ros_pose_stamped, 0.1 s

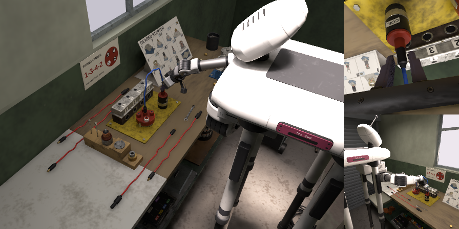R 666 -296 142, 55 -10 -83, 18 98 0, 26. Base. Camera 30 824 1145, 34 -65 -68, -87 -49 4
pose: {position: {x: 0.6662, y: -0.2961, z: 0.1423}, orientation: {x: 0.085, y: 0.952, z: -0.029, w: 0.293}}
gripper: {position: 0.0264}
base: {forward: 0.0000, left: 0.0000, turn_left: 0.000}

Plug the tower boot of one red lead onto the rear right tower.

pose: {position: {x: 0.6433, y: -0.2859, z: 0.1713}, orientation: {x: 0.086, y: 0.952, z: -0.025, w: 0.294}}
